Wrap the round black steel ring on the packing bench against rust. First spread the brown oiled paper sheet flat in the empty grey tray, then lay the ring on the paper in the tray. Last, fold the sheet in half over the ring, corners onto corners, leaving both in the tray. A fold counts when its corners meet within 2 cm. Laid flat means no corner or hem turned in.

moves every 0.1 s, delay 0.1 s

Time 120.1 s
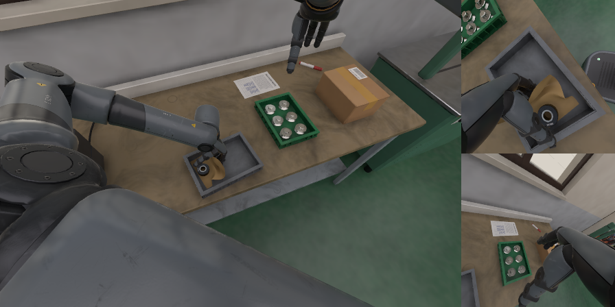C559 R541571360501600500541500591096t517487622i529606623m506607625r482607621e596533277 L479668337449581473428442461089t517506624i528400625m506400625r483400621e413565320

L504496502
L503497502
L501498501
hold
hold
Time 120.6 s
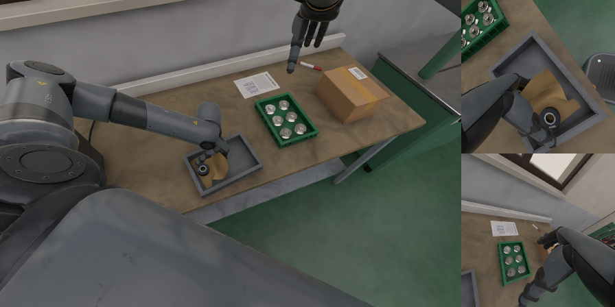C559 R541571360501600500541500591096t517487622i529606623m506607625r482607621e596533277 L481666338450582472428442461089t517506624i528400625m506400625r483400621e413565321

hold
L504498502
L508496504501500500500
L511494506
L512492506
L513489506500500501500
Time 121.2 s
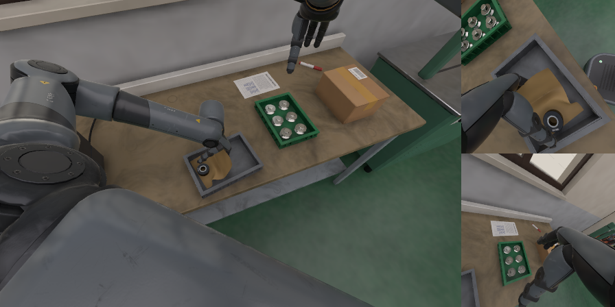C559 R541571360501600500541500591096t517487622i529606623m506607625r482607621e596533277 L484665339450582473428443461089t517506624i528400625m506400625r483400621e415565322

L512488507
L509490505499500501500
L505493503
L502496501
hold
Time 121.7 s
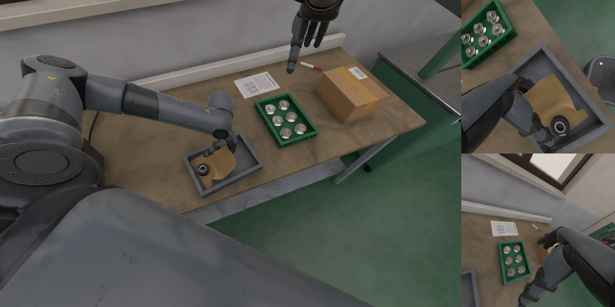C559 R541571360501600500541500591096t517487622i529606623m506607625r482607621e596533277 L489659342448581472429441462089t517506624i528400625m506400625r483400621e419565324

L500500500
hold
Lt500498500i500502500m500502500r500502500
L502502500502500497500t500497501m500501500r500505500
L503504500505500492500t500499500m500501500r500501500
L503507500506500488500t500497501i500502501r500504500
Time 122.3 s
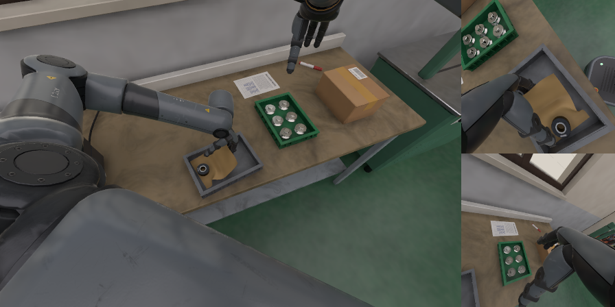C559 R541571360500600500541500591096t517487622i529606623m506607625r482607621e596533277 L489659343450582473428443461086t517504624i528402625m506401625r483402621e418565324

L504508501507500486500t500491501i500505501m500502500
L504508501508500485500t500501500i500500499m500500499r500501500
L504508500508500485500t500498500i500501500m500501500r500501500
L505509500508500484500t500505498i500497499m500499500r500496500
L504509500508500484500
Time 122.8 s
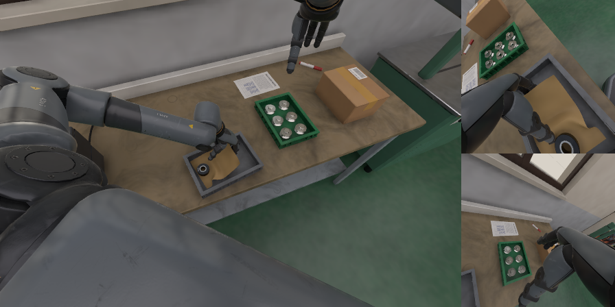C559 R541571360500600500541500591096t517487622i529606623m506607625r482607621e596533277 L493664344472595485417469454081t517501625i528404625m506402624r483405621e410567318

L503509500508500484500
L503509499508500485500
L503509499509501485500t500501500
L504509500509501484500
L505510501508500484500
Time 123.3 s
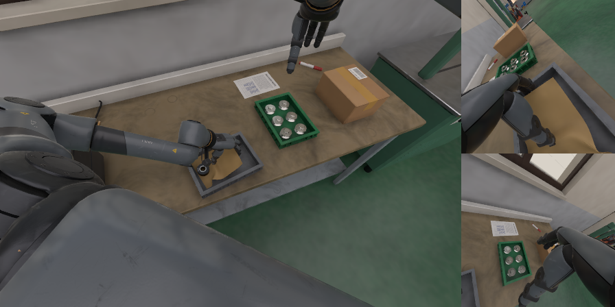C559 R541571360500600500541500591096t517487622i529606623m506607625r482607621e596533277 L496669344501600501412501452085t517504623i528402625m506401625r483402621e402575306

L504510501507500485500
L503508502506500488500
L502506502505499492500
L501503501503499496500
hold
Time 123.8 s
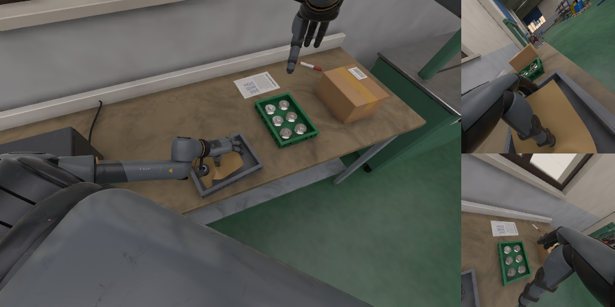C559 R541571360500600500541500591096t517487622i529606623m506607625r482607621e596533277 L498673346524596513416528454086t517505624i528402625m506401625r483402621e400592288

hold
hold
hold
L500500500
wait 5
L500501500
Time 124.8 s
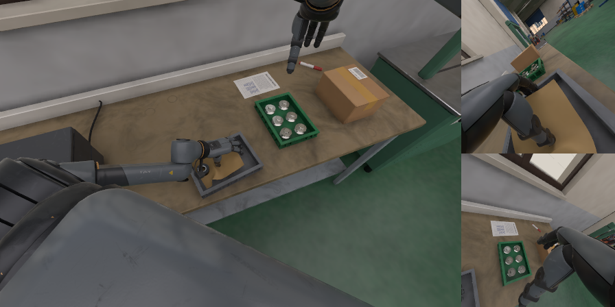C559 R541571360501600500541500591096t517487622i529606623m506607625r482607621e596533277 L498673346525596514416529454086t517504624i528402625m506401625r483402621e400593287

L501503501
L502505501
L502505501
L503503501
L504503502
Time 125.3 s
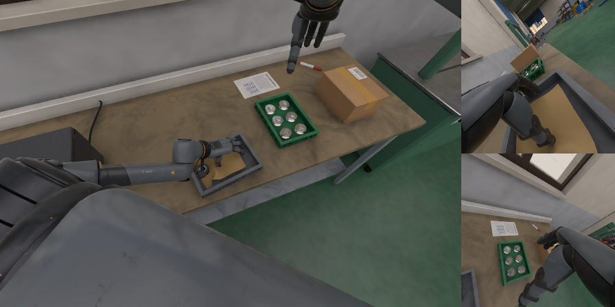C559 R541571360501600500541500591096t517487622i529606623m506607625r482607621e596533277 L499674347525596514416528454087t517505623i528402625m506401625r483402621e401594288

L505502503
L506502504
L507502504t500497501
L507501504t500496501
L506502504
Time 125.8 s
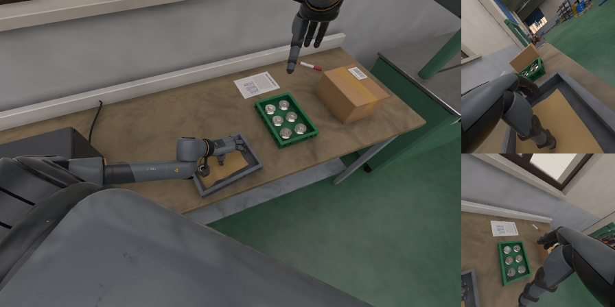C559 R541571360501600500541500591096t517487622i529606623m506607625r482607621e596533277 L502674348524596514416528454088t516507623i528402625m506401625r483402621e403594290

L506501504t501496501
L505502502
hold
hold
L500498500t501496501
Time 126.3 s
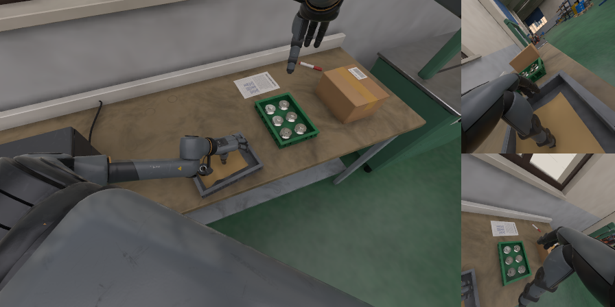C559 R541571360501600500541500591096t517487622i529606623m506607625r482607621e596533277 L504674349524596514416528454087t516506624i528402625m506401625r483402621e404595292

L500495500501501498500
L499492500t500499500
L497491499t500502499
L496492498
L496495498
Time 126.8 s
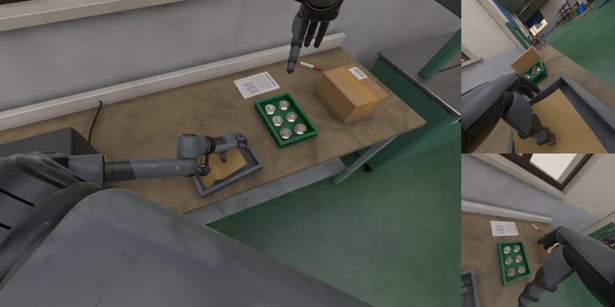C559 R541571360500600500541500591096t517487622i529606623m506607625r482607621e596533277 L503671349526595514416530455085t517503624i528402625m506401625r483402621e403593291

hold
hold
hold
hold
hold
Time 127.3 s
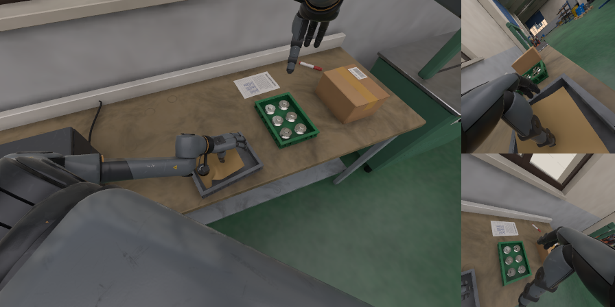C559 R541571360501600500541500591096t517487622i529606623m506607625r482607621e596533277 L502670349526595514416530455086t517504623i528402625m506401625r483402621e402592291

L500499500
hold
L500500500499500501500
L500499500497500504500
L501498500495500508500
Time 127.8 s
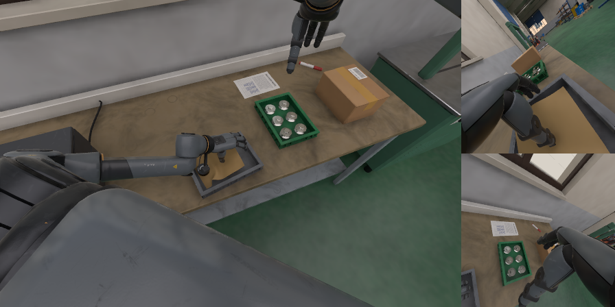C559 R541571360501600500541500591096t517487622i529606623m506607625r482607621e596533277 L502670349525596513416528455086t517504623i528402625m506401625r483402621e402592292

L501498501494500512500
L500498501493499513500
L499498501493499514500
L499498501493500514500
L500497501492500514500
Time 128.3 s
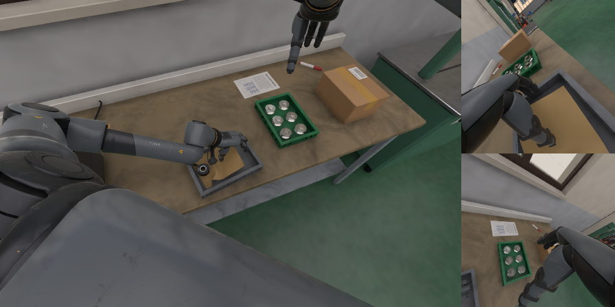C559 R541571360501600500541500591096t517487622i529606623m506607625r482607621e596533277 L502669348503600501412503452086t517504623i528402625m506401625r483402621e406578309

L501498501492500514500
L502499501493500514500
L501499501493500514500
L501498501493500514500
L500497500493500514500
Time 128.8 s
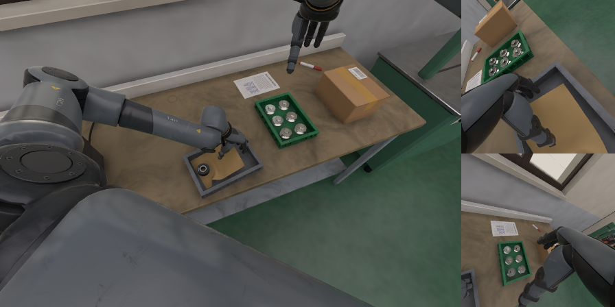C559 R541571360501600500541500591096t517487622i529606623m506607625r482607621e596533277 L501668349477596487415474454086t517505623i528402625m506401625r483402621e416569322

L498495499492500515500
L496493497492500514500
L493492495494500512500e514490509
L489489493496500509500
L487482492497500506500
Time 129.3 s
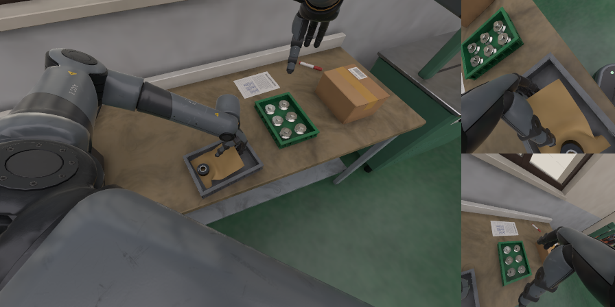C559 R541571360501600500541500591096t517487622i529606623m506607625r482607621e596533277 L498665346454585475425448460086t517504623i528402625m506401625r483402621e426565328

L485479491
L483480491
L481484490
L479488488
L480492489500499499500
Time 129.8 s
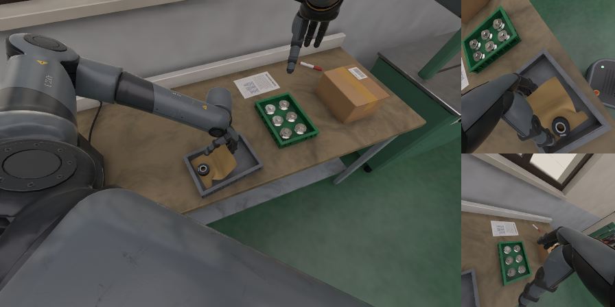C559 R541571360500600500541500591096t517487622i529606623m506607625r482607621e596533277 L489655341451583474427445460086t517504623i528402625m506401625r483402621e419557326

L485496491
L490499494
L495500497
hold
hold
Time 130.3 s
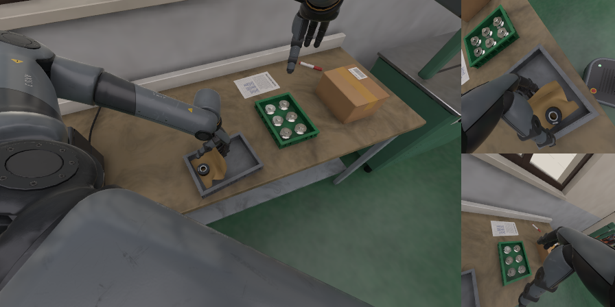C559 R541571360501600500541500591096t517487622i529606623m506607625r482607621e596533277 L483653338452584474426446460086t517504623i528402625m506401625r483402621e412553322

L496500497500501500500
L490500494
L485501491
L483502489
L482505489
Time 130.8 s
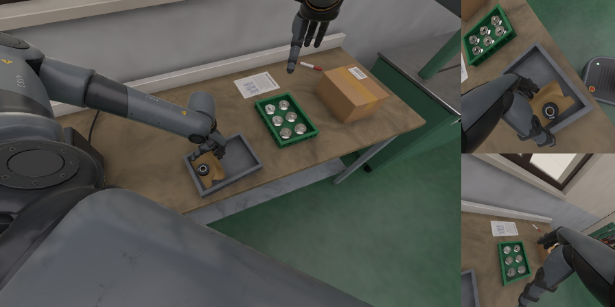C559 R541571360500600500541500591096t517487622i529606623m506607625r482607621e596533277 L478654335452584474426446460086t517504623i528402625m506401625r483402621e409552320

L484507490500500499500
L488508492
L491506495501500499500
L495503497
hold
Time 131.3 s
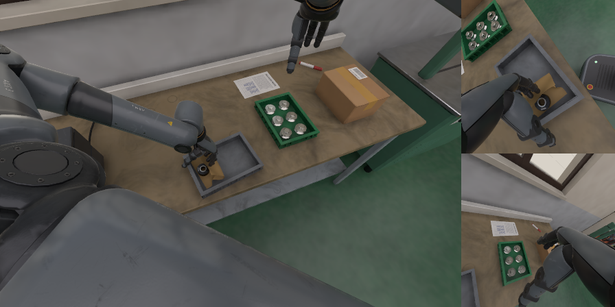C559 R541571360500600500541500591096t517487622i529606623m506607625r482607621e596533277 L471657331454585475425447460086t517504623i528402625m506401625r483402621e404551316

hold
hold
hold
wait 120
L504497502500500501500
L509494505499499501500
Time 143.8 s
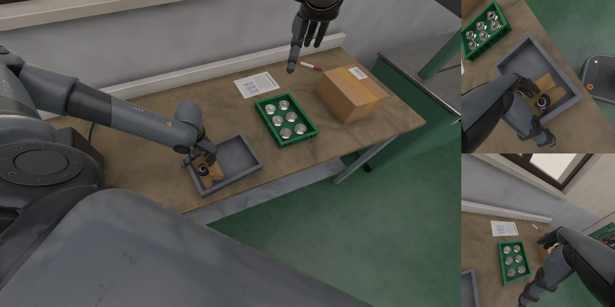C559 R541571360501600500541500591096t517487622i529606623m506607625r482607621e596533277 L471657331453585475425447460086t517504623i528402625m506401625r483402621e403551315

L513493507499499501500
L515494509
L516495510500500501500
L516497509
L513499507e512502509
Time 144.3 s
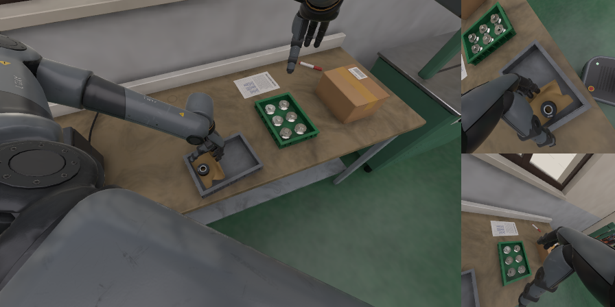C559 R541571360501600500541500591096t517487622i529606623m506607625r482607621e596533277 L479654335452584474427445460086t517504623i528402625m506401625r483402621e408552319

L509499505
L505499503
hold
hold
hold
hold
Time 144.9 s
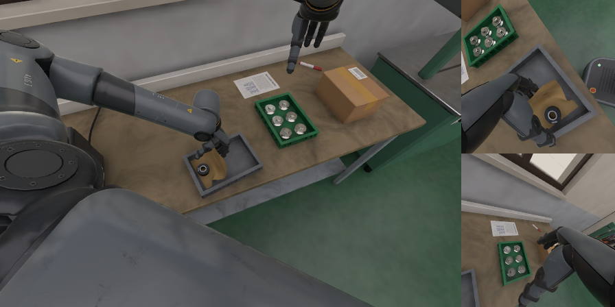C559 R541571360501600500541500591096t517487622i529606623m506607625r482607621e596533277 L482653337452584474426445460086t517504623i528402625m506401625r483402621e412553322

L505501503
L510503506500501500500
L515505508
L518507509
L518509510
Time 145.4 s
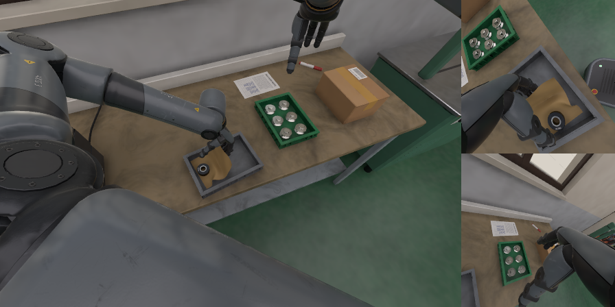C559 R541571360501600500541500591096t517487622i529606623m506607625r482607621e596533277 L487655340452584474426445461086t517504623i528402625m506401625r483402621e415555324

L517510509
L513509507
L509507504
L504504502
hold
